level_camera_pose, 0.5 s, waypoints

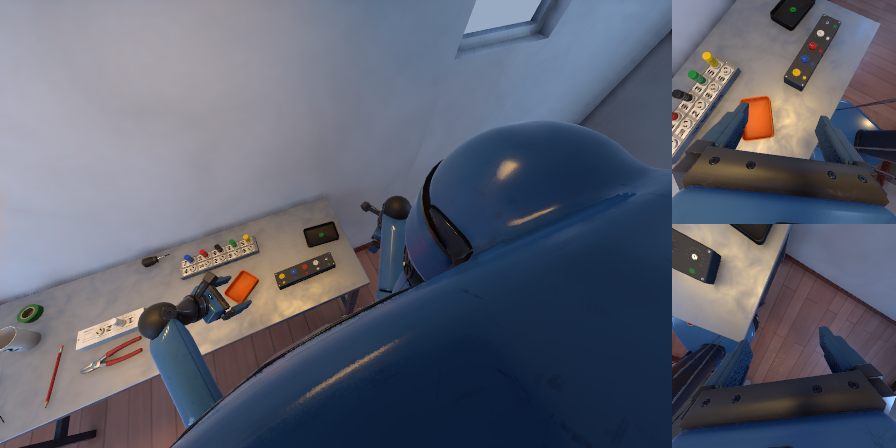R 154 740 408, -5 99 15, 50 -10 86, 94. L -308 726 209, 35 79 50, 71 13 -69, 94. Base. Camera 1688, 0 85 53, 100 0 0
R538685352495599515550490586094 L423682302535579550571513431094 B500500500

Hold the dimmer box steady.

R495702370500600503543497590042 L435706316568563537547501412082
